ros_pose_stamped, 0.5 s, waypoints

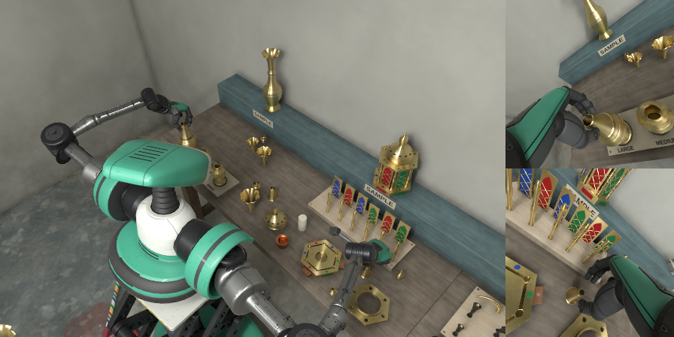R 436 -460 68, 0 0 -100, 99 -14 0, 38, tips 15 20 124, 24 73 125, 6 74 125, -10 40 66, -21 39 60. L 458 399 185, 0 0 -100, -100 -7 0, 23, tips 15 -26 124, 24 -65 125, 6 -65 125, -10 -42 56, -22 -42 51. Base. Camera -245 -652 1208, 49 48 -73, 65 -76 -7
right_pose: {position: {x: 0.4361, y: -0.4603, z: 0.0684}, orientation: {x: 0.756, y: 0.654, z: -0.001, w: 0.000}}
right_gripper: {position: 0.0384}
right_thumb: {thumb_x: 0.0151, thumb_y: 0.0204, thumb_z: 0.1239}
right_index: {index_x: 0.0236, index_y: 0.0735, index_z: 0.1252}
right_middle: {middle_x: 0.0060, middle_y: 0.0742, middle_z: 0.1249}
right_ring: {ring_x: -0.0102, ring_y: 0.0403, ring_z: 0.0659}
right_little: {little_x: -0.0211, little_y: 0.0394, little_z: 0.0598}
left_pose: {position: {x: 0.4579, y: 0.3994, z: 0.1851}, orientation: {x: -0.730, y: 0.683, z: 0.001, w: 0.000}}
left_gripper: {position: 0.0234}
left_thumb: {thumb_x: 0.0148, thumb_y: -0.0264, thumb_z: 0.1243}
left_index: {index_x: 0.0236, index_y: -0.0649, index_z: 0.1247}
left_middle: {middle_x: 0.0056, middle_y: -0.0648, middle_z: 0.1249}
left_ring: {ring_x: -0.0104, ring_y: -0.0419, ring_z: 0.0561}
left_little: {little_x: -0.0219, little_y: -0.0417, little_z: 0.0510}
base: {forward: 0.0000, left: 0.0000, turn_left: 0.000}

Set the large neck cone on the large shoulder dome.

right_pose: {position: {x: 0.4360, y: -0.4604, z: 0.0684}, orientation: {x: 0.756, y: 0.654, z: -0.001, w: 0.000}}
right_gripper: {position: 0.0392}
right_thumb: {thumb_x: 0.0151, thumb_y: 0.0200, thumb_z: 0.1242}
right_index: {index_x: 0.0240, index_y: 0.0732, index_z: 0.1253}
right_middle: {middle_x: 0.0060, middle_y: 0.0735, middle_z: 0.1249}
right_ring: {ring_x: -0.0103, ring_y: 0.0402, ring_z: 0.0658}
right_little: {little_x: -0.0213, little_y: 0.0394, little_z: 0.0598}
left_pose: {position: {x: 0.4580, y: 0.3990, z: 0.1793}, orientation: {x: -0.730, y: 0.683, z: -0.004, w: 0.003}}
left_gripper: {position: 0.0084}
left_thumb: {thumb_x: 0.0157, thumb_y: -0.0394, thumb_z: 0.1213}
left_index: {index_x: 0.0228, index_y: -0.0598, index_z: 0.1233}
left_middle: {middle_x: 0.0059, middle_y: -0.0587, middle_z: 0.1228}
left_ring: {ring_x: -0.0106, ring_y: -0.0421, ring_z: 0.0558}
left_little: {little_x: -0.0212, little_y: -0.0409, little_z: 0.0516}
base: {forward: 0.0001, left: 0.0000, turn_left: 0.000}
